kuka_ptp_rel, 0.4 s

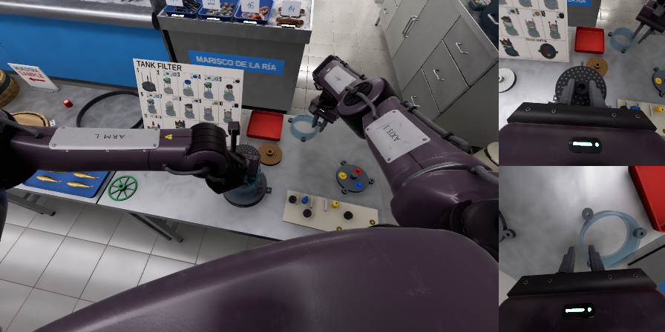R joints 75 23 -135 13 -57 43 160, 603 -468 63, -1 0 -100, 88 47 -1, 26. L joints 87 11 -105 111 -55 -50 -30, 458 -106 209, 63 -33 -71, -47 -88 0, 27. Torso joints 877. Base. Head -17 58. Camera 123 -24 713, 50 -15 -85, -29 -96 0

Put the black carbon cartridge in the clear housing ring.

R: PTP_REL {A1 -0.05, A2 0.05, A3 -0.38, A4 0.00, A5 0.37, A6 0.37, A7 0.28}
L: PTP_REL {A1 -0.52, A2 -0.34, A3 -0.82, A4 -0.71, A5 1.40, A6 -0.41, A7 -0.94}
L: GRIP(18.8)
